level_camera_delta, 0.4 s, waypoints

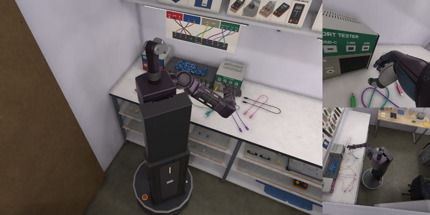R 506 1224 1178, -2 91 41, 95 -11 30, 31, tips 12 18 104, 18 61 105, 3 61 105, -10 61 102, -23 63 92. Base. Camera 2125, -2 76 65, 100 3 0

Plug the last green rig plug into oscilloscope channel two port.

R499510503500561500501t500500500m500500499r500501500l500501500 B500500500
